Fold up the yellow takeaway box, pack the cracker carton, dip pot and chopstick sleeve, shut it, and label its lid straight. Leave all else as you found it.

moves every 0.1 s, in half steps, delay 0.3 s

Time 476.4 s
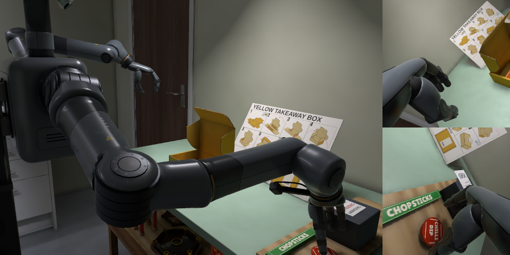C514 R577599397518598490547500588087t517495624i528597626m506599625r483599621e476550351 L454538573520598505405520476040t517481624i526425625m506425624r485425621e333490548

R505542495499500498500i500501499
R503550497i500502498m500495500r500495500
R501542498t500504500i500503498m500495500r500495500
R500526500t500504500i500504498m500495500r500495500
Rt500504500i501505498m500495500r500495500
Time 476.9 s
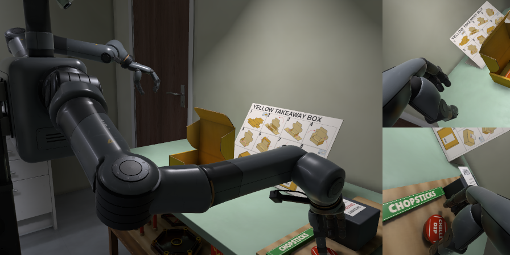C514 R578606396519598490548500588078t517500624i528594627m506594625r483594621e476553352 L454538573520598505405520476040t517481624i526425625m506425624r485425621e333490548

Rt500504500i501509498m500495500r500495500
Rt500504500m500495500r500495500
Rt500504500m500495500r500495500
Rt500504500m500495500r500495500
Rt500504500m500495500r500495500
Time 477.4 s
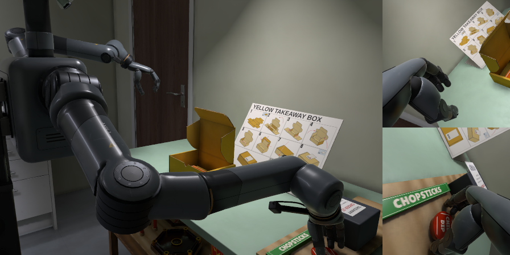C514 R578609396519598490548500588071t517506624i528600625m506585625r484585621e476554353 L454538573520598505405520476040t517481624i526425625m506425624r485425621e333490548

Rt500504500m500495500r500495500
Rt499504500m500495500r500495500
Rm500495500r500495500
Rt500502500i500499500m500499500r499507500
Rt501510499i500495501m500498499
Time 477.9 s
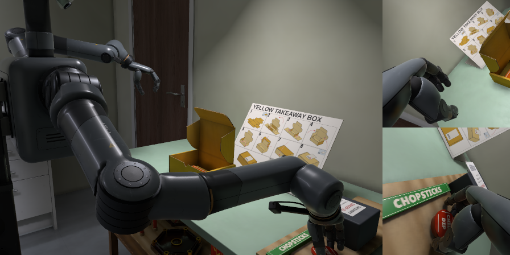C514 R578609396519598490548500588064t517510624i529601625m506579625r485578621e476554353 L454538573520598505405520476040t517481624i526425625m506425624r485425621e333490548

Rt501517498i500492502m500496499
Rt501517498m500494498
Rt501515498i500497500m500489498r500499500
Rt500513498i500497499m500486497r500497500
Rm500485497
